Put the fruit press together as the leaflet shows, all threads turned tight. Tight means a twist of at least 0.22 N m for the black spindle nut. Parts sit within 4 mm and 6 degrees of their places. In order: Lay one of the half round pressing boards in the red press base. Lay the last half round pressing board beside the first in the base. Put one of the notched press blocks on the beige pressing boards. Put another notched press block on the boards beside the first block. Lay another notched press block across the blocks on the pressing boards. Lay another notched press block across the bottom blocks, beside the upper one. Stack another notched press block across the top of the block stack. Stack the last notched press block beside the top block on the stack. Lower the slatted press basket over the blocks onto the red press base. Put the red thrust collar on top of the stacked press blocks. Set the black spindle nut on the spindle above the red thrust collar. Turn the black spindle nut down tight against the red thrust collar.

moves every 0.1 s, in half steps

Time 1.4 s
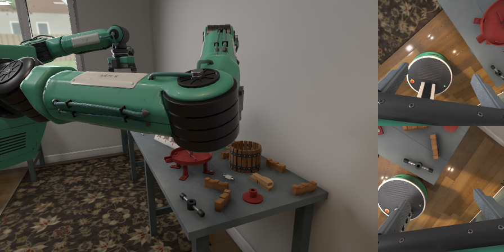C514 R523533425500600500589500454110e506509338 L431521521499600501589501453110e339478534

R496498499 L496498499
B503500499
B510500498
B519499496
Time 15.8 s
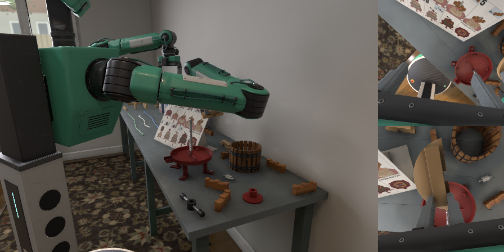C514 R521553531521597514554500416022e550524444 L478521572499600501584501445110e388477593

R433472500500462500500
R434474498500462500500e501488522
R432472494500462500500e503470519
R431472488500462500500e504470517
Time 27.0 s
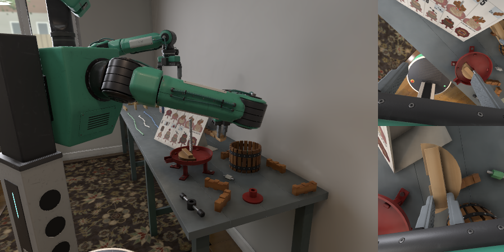C514 R542587546493597525595499532022e549532440 L478521572499600501584501445110e388477593

R447472407500496502500
R445478409500496502500
R436488414
R429498421
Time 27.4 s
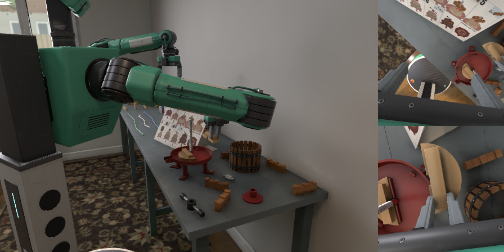C514 R530583527491597525594500535022e549527422 L478521572499600501584501445110e388477593

R429504431
R436506442
R452506457
R468504471
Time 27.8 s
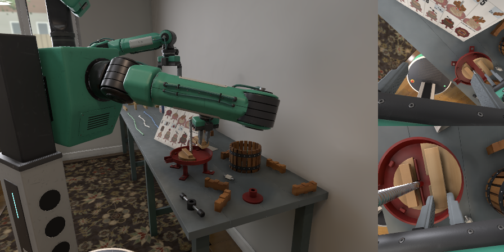C514 R517585515491597525594500535022e547525412 L478521572499600501584501445110e388477593

R484500486
hold
hold
hold
hold
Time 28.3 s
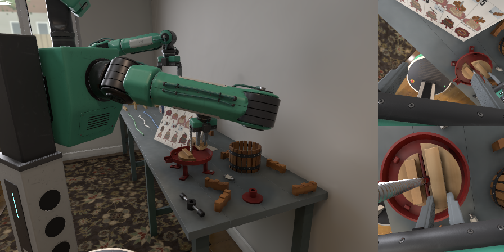C514 R515585513491597524594500535022e547525411 L478521572499600501584501445110e388477593

R488514496
R479530493498500498500
R481538493
R488536496e501506508
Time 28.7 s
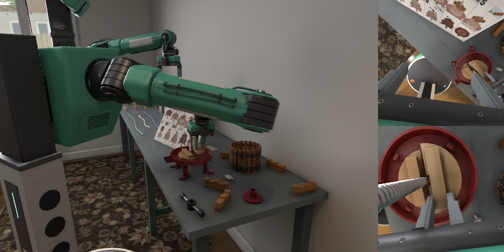C514 R512590512492597523594500535022e547527412 L478521572499600501584501445110e388477593

R494530497e499506506
R496520499e499508504
R496516499
R498514500
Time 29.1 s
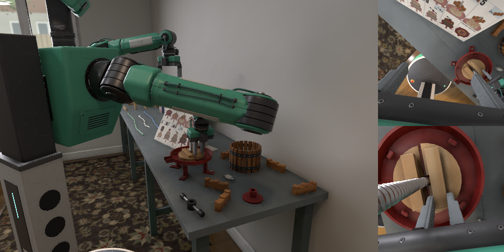C514 R512596512491597523594500535022e546528413 L478521572499600501584501445110e388477593

R498508500
hold
hold
R498500500500500500510
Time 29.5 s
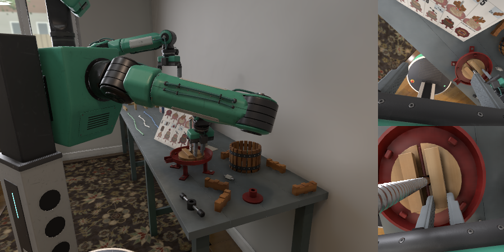C514 R512597512491597524594500535023e546529413 L478521572499600501584501445110e388477593

R498500500500500498509
hold
R496498499500500500500
hold
hold
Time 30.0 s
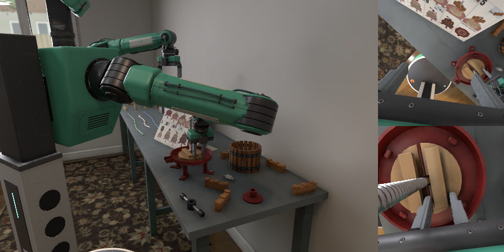C514 R512598512492597524594500535031e546529413 L478521572499600501584501445110e388477593

R498476498
R499454494
R501452492500502500500
R504466486498504500500
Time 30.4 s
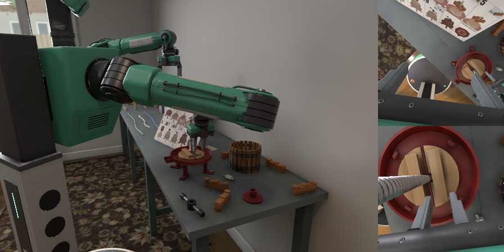C514 R512590511492597524594500534031e547526411 L478521572499600501584501445110e388477593

R512480473494512497500
R518490460492518497500
R525496443488526496500
R529498429486532498500
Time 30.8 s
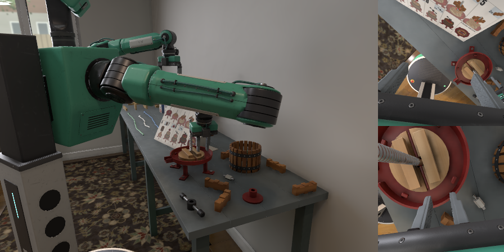C514 R517588501497598518598500519031e545521405 L478521572499600501584501445110e388477593

R531500424484534498500
R531502424484536498500
R529506423484536500500
R529508423484536502500
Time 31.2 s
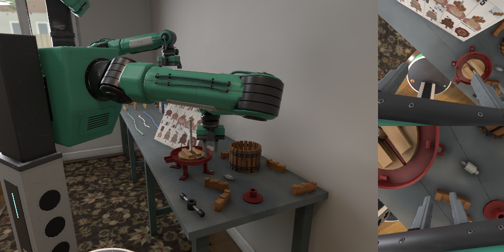C514 R524589484501600507600500492031e542514393 L478521572499600501584501445110e388477593

R529512423484536502500
R527514425484534502500
R527516425485534504500
R525520425485536504500
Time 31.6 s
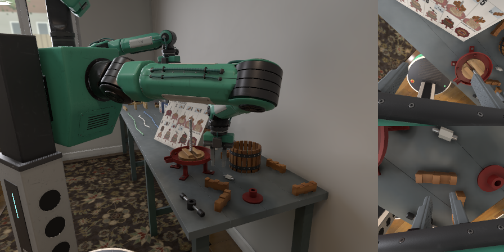C514 R529593470499600497595500469031e537506385 L478521572499600501584501445110e388477593

R525522429485534506500
R521522436487530506500
R520522446492520503500
R516520458496510501500
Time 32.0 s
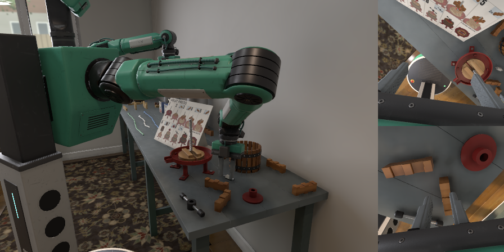C514 R535599455493599488586500449031e534501380 L478521572499600501584501445110e388477593

R507512477
R501502492
hold
hold
hold
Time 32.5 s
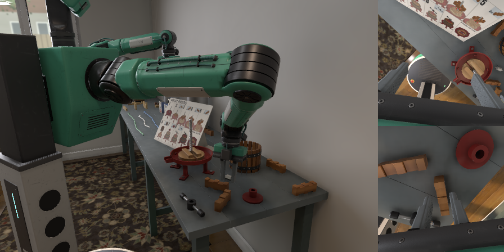C514 R536600453493599488586500448031e533500379 L478521572499600501584501445110e388477593

R496518499500502500514
R494540499
R494554497
R496556499
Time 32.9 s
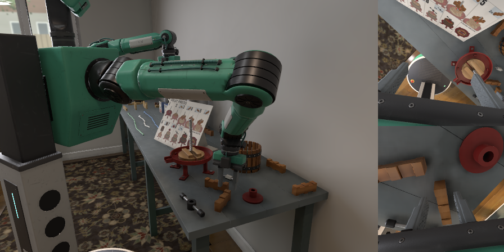C514 R536609453492599488585500448045e535503381 L478521572499600501584501445110e388477593

R498550500500500500500
R498536500
R498518500
hold
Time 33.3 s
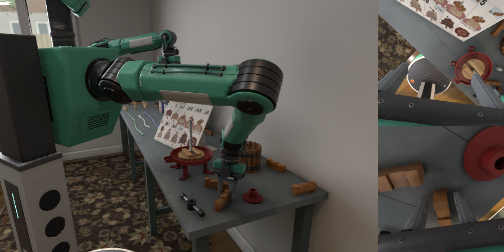C514 R536616453492599488585501448045e537507384 L478521572499600501584501445110e388477593

hold
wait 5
R500498500500500500460
R500498500500500500460
R498498500500500500460
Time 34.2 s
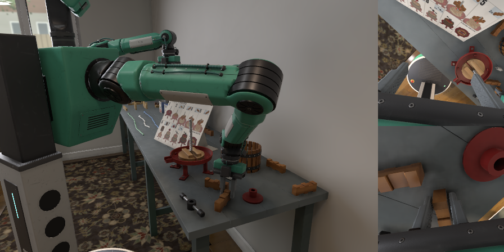C514 R536616453492599488585501448022e537507384 L478521572499600501584501445110e388477593

hold
hold
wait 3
R498474500
R498448500
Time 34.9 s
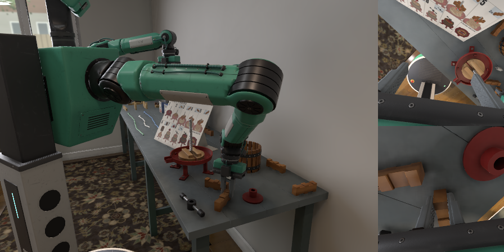C514 R536614453492599488585501448022e537506384 L478521572499600501584501445110e388477593

R498432502
R497432508500502500500
R496444526500506500500
R493458546500510500500
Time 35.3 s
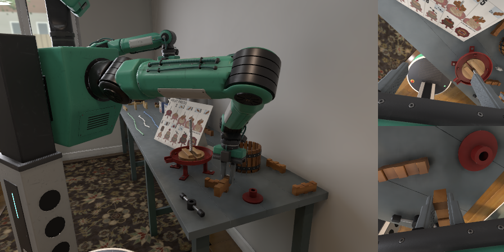C514 R536601456492599489584501446022e535502381 L478521572499600501584501445110e388477593

R492462570500514500500
R491462588500518500500
R488462597500520500500
R487460601500522500500e535554578
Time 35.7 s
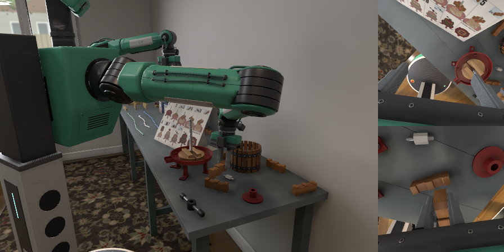C514 R534593473490599489577501436022e540512390 L478521572499600501584501445110e388477593

R489462603500522498500
R490464606500522498500
R488468607500522500500
R488470607500522500500
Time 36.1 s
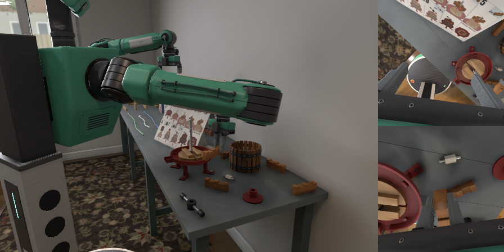C514 R533585496489599491565500424022e547522409 L478521572499600501584501445110e388477593

R488472607500522500500
R490476608500522498500
R490478608500522498500
R490480608502522500500
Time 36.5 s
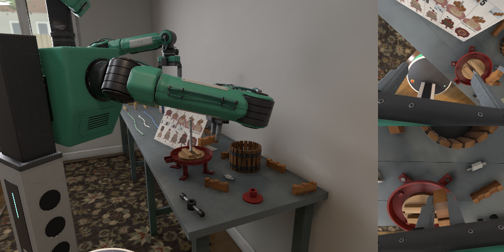C514 R531581517488599492553500415022e549529432 L478521572499600501584501445110e388477593

R491482602502520500500e495510600
R491486592500518498500
R480490570500516498500
R465494543502514498500
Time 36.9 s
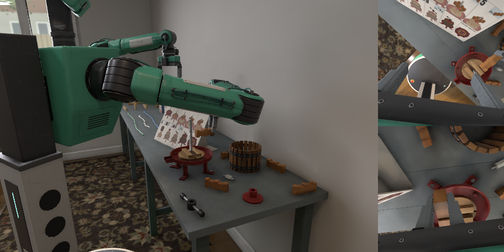C514 R529578539487599494539499408022e548531451 L478521572499600501584501445110e388477593

R451498503502508500500
R440502467
R437504448500500500500
R435504446
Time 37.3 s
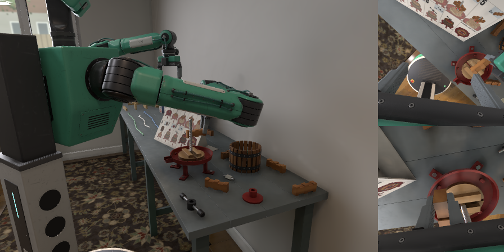C514 R518578535487599496535500407022e548533448 L478521571499600501584501445110e388477593

R448502458
R464500472
R482500485
hold
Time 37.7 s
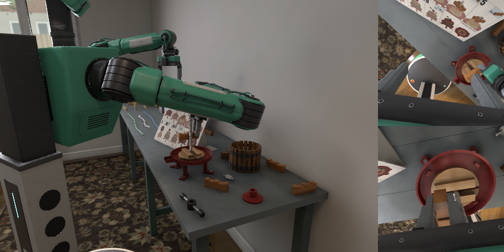C514 R510579529487599495536500407022e548534445 L478521572499600501584501445110e388477593

hold
hold
R499514492
R502532484
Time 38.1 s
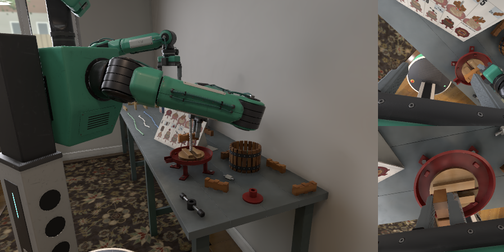C514 R510582528487599495536500407022e548534444 L478521572499600501584501445110e388477593

R504542484e498508488
R503540490e497510493
R499530496e498506498
R496522499e498508502
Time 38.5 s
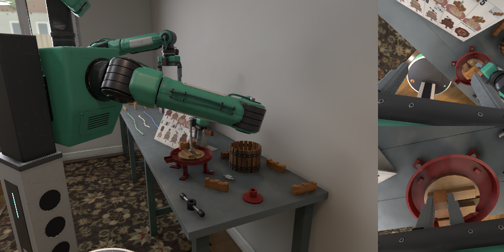C514 R511589526487599495536500407022e547536441 L478521572499600501584501445110e388477593

R498516500
R498514498
R498508498
hold
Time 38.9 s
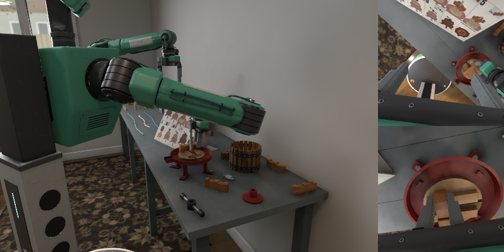C514 R511592526487599495536500407022e547537441 L478521572499600501584501445110e388477593

hold
R496500499498500500510
R496500499498500500508
hold
R498498500
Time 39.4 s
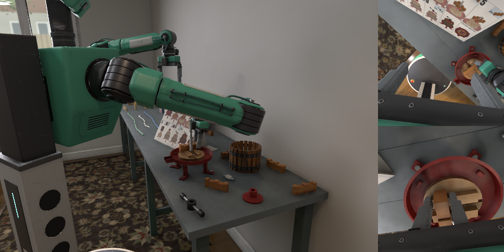C514 R511593526487599494536499407030e547538441 L478521572499600501584501445110e388477593

hold
hold
R498476500
R500454500
R500444500
